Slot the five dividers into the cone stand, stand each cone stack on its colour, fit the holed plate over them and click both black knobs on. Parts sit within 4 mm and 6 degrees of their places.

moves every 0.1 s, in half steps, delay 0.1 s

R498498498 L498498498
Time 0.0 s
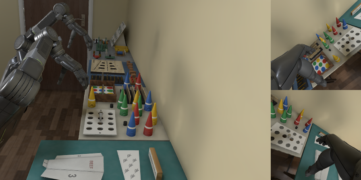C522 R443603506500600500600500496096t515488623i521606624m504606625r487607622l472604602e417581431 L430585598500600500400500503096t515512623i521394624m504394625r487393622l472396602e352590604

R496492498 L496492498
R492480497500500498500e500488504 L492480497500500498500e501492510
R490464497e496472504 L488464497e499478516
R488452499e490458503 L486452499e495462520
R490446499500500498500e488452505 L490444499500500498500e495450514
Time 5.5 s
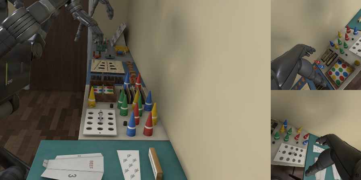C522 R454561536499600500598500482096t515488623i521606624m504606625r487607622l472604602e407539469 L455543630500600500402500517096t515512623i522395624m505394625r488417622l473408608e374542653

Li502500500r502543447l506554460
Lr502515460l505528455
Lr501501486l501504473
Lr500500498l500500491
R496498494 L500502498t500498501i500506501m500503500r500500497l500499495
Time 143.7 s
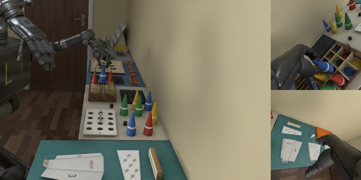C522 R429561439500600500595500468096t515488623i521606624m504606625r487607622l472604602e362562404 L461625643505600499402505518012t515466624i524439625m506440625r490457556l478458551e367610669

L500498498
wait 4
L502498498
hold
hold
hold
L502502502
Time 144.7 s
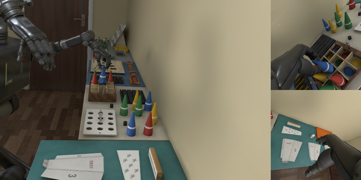C522 R429561439500600500595500468096t515488623i521606624m504606625r487607622l472604602e362562404 L461626642505600499402505518012t515466624i524439625m506440625r490457556l478458551e367610669

L502504504
L502506504
L500506500
L500508498
L500510498
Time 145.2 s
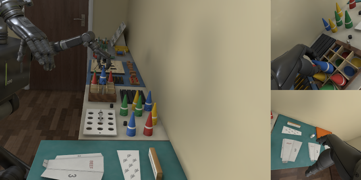C522 R429561439500600500595500468096t515488623i521606624m504606625r487607622l472604602e362562404 L461627643505600499402505518012t515466624i524439625m506440625r490457556l478458551e366610669

L500510500
L500510500
L500506498
hold
hold
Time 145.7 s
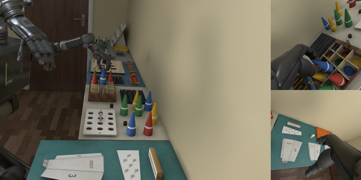C522 R429561439500600500595500468096t515488623i521606624m504606625r487607622l472604602e362562404 L461630643505600499402505518012t515466624i524439625m506440625r490457556l478458551e366611669

Lt500490497i499507498m501505498
hold
L498504498502500498500
L494512494506500494500
L494524494506500494500
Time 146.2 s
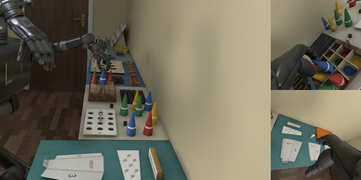C522 R429561439500600500595500468096t515488623i521606624m504606625r487607622l472604602e362562404 L461631643507600500402506518012t514466624i524440625m507439625r490457556l478458551e365611668

L496534496e484520495
L498538498
L500536498
L500526498
L500516500
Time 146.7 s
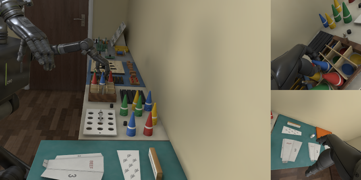C522 R429561439500600500595500468096t515488623i521606624m504606625r487607622l472604602e362562404 L461639642508600502402507518012t514466624i524440625m507439625r490457556l478458551e362614668

L500508500t501495499i499503499m500503499
Lt501500500i500501500m500501500
Lt500501500i500499500m500499500
Lt500501500i500498500m500498500
Lt500502500i500497500m500497500
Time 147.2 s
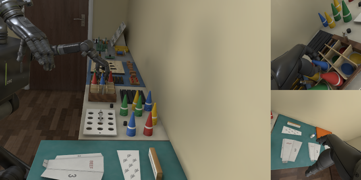C522 R429561439500600500595500468096t515488623i521606624m504606625r487607622l472604602e362562404 L461640642508600502402508518015t515468624i524438625m507438625r490457556l478458551e361615668

Lt500503500i500497500m500497500
Lt500505500i500495500m500495500r500501504l500501503
hold
Lr500502507l501502506
Lm499499500
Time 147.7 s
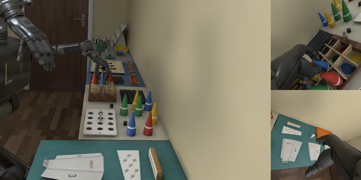C522 R429561439500600500595500468096t515488623i521606624m504606625r487607622l472604602e362562404 L460641642508600502402507518025t515473624i524433625m507433625r490458559l478459554e361615668

L500486498r499500504l500500503
L500466498r500500502l500500502
L506442494r500500502l500500502e524488504
L515424489
L538430475500504500500
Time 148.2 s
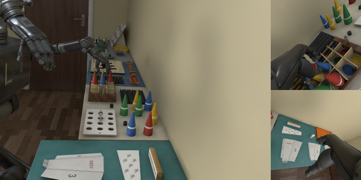C522 R429561439500600500595500468096t515488623i521606624m504606625r487607622l472604602e362562404 L461633642508600502402508518026t514473624i524432625m506432625r490459565l478461559e363613668

L563460458500508500500r500501501
L584488444500512500500
L593502439498512502500
L595504437498512502500
L595504437500512500500
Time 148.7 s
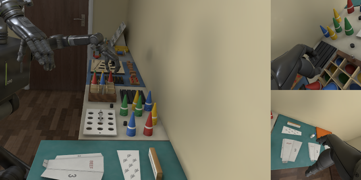C522 R429561439500600500595500468096t515488623i521606624m504606625r487607622l472604602e362562404 L481627629507600501404506527026t514473624i524432625m506432625r490460566l478461559e384592668

L593504437500512500500e597434465
L591504436498512500500
L593504437498512500500
L595502437498512498500
L595502439500512500500
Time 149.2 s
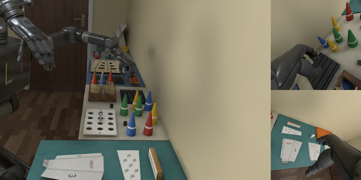C522 R429561439500600500595500468096t515488623i521606624m504606625r487607622l472604602e362562404 L502628615506600500407505536026t515473624i524432625m506432625r490460566l478461559e404580660

L595502439498514500500e590482424
L593502439498512500500
L593502440500512498500
L589504440500512498500
L584506444500512500500
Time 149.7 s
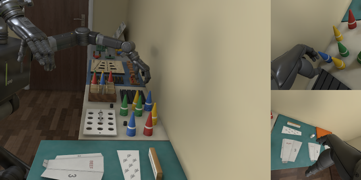C522 R429561439500600500595500468096t515488623i521606624m504606625r487607622l472604602e362562404 L527629599505600498412505547026t515473624i524432625m506432625r490460566l478461559e431578636

L567512455500508500500
L540522473
L517520491500502498500
L504510500
hold
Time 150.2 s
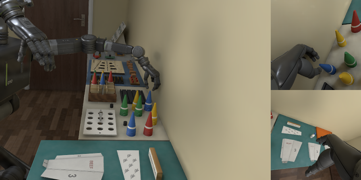C522 R429561439500600500595500468096t515488623i521606624m504606625r487607622l472604602e362562404 L537633592504600498414505550026t515473624i524432625m506432625r490460566l478461559e439583622

hold
hold
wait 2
L496496502
hold
L496496502
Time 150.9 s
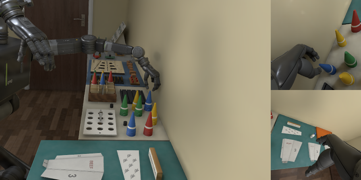C522 R429561439500600500595500468096t515488623i521606624m504606625r487607622l472604602e362562404 L537633592504600498414505550026t515473624i524432625m506432625r490460566l478461559e439584622

hold
hold
hold
L498520500
L498540500
L498554500e500522498
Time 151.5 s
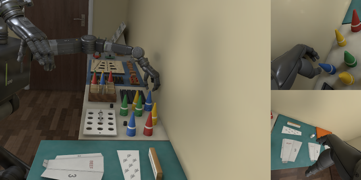C522 R429561439500600500595500468096t515488623i521606624m504606625r487607622l472604602e362562404 L537637592504600498414505550026t515473624i524432625m506432625r490460566l478461559e439586623

L498546500e502518498
L496528500e502512498
L496512500e502506498
hold
Lt500497500i500503500m500503500
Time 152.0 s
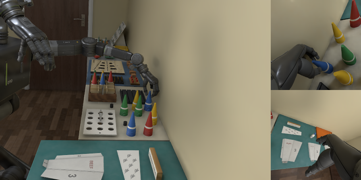C522 R429561439500600500595500468096t515488623i521606624m504606625r487607622l472604602e361562404 L537644592504600498414505550026t515473624i524432625m506432625r490460566l478461559e440588623

Lt500495500i500505500m500505500
Lm500505500
Lt500496500i500505500m500505500
Lt500496500i500505500m500505500
Lt500496500i500505500m500505500
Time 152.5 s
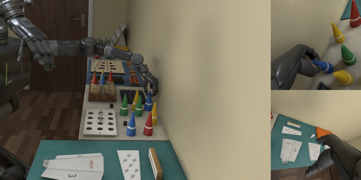C522 R429561439500600500595500468096t515488623i521606624m504606625r487607622l472604602e362562404 L537644592504600498414505550014t515469625i524439626m506439626r490460566l478461559e440588622

Lt500501500m500501500
Lt501495498i499502499m500502498
Lt501490497i499503499m500504498r500499498l501500498
Lt501488497m500504498r500500497
Lt501491498m500503499r500500497l501500497
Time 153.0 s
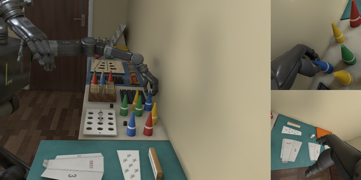C522 R429561439500600500595500468096t515488623i521606624m504606625r487607622l472604602e362562404 L537644592504600498414505550012t515467624i524440626m506440625r490460564l479460558e440588622

Lt501492498i499504498r500500497
Lm500504498r500500497l500500498
Lr500500497l500500498
hold
Lr500500497l500499498
L498484500
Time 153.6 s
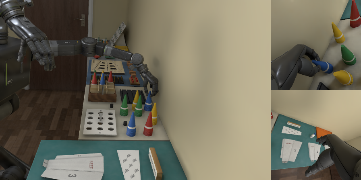C522 R429561439500600500595500468096t515488623i521606624m504606625r487607622l472604602e362562404 L537644592504600498414505550012t515467624i524440625m506440625r490460560l479460554e440588622

L498462500
L498432500r500499498l500499498
L496408502
L492392503
L481388507t500492498r499498499e487446507
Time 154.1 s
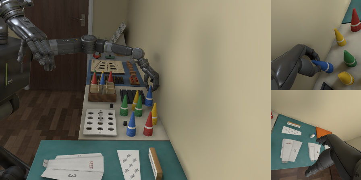C522 R429561439500600500595500468096t515488623i521606624m504606625r487607622l472604602e362562404 L537633592504600498414505550012t515467624i524440625m506440625r491459557l478459552e439583623

L461398515e469440534
L434420527e449448567
L411450538
L397480543t501491497i499505499m500505498
L393502542t501489497
